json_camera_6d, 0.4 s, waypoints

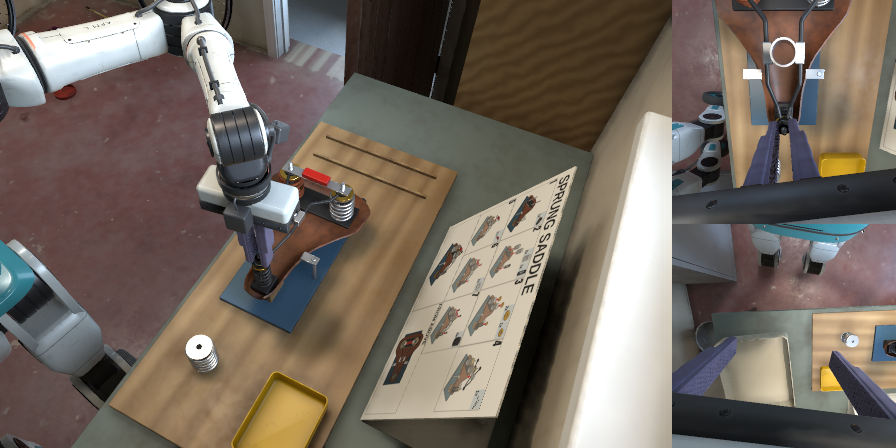R -396 143 479, -2 58 81, 61 -64 47, 128. L -120 48 835, -2 58 81, 95 27 -17, 14. Base. Camera 870, 2 -58 -81
{"right": {"position": [-0.396, 0.143, 0.479], "rotation": [-0.791, -0.507, 0.342, 0.611, -0.636, 0.471], "gripper": 0.128}, "left": {"position": [-0.120, 0.048, 0.835], "rotation": [0.318, -0.766, 0.559, 0.948, 0.269, -0.172], "gripper": 0.014}, "base": [0.000, 0.000, 0.000]}

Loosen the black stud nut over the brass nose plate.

{"right": {"position": [-0.395, 0.143, 0.479], "rotation": [-0.791, -0.507, 0.342, 0.611, -0.636, 0.471], "gripper": 0.128}, "left": {"position": [-0.120, 0.049, 0.835], "rotation": [-0.555, -0.681, 0.477, 0.832, -0.442, 0.336], "gripper": 0.000}, "base": [0.000, 0.000, 0.000]}
